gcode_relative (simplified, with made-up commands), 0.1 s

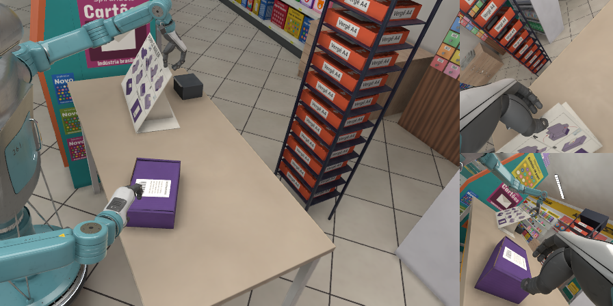R 512 -246 170, 18 50 -85, 28 80 53, 50, tips 15 14 125, 21 79 125, 4 79 126. L 594 382 282, -31 -11 -94, -89 -31 33, 22, tips 15 -28 124, 21 -65 125, 4 -65 125. Base. Camera 632 -857 897, 16 75 -64, 99 -10 13

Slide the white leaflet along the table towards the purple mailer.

T2 G91 G1 X-10.9 Y-10.5 Z6.4 A0.4 B-2.1 C-2.0 S21.9
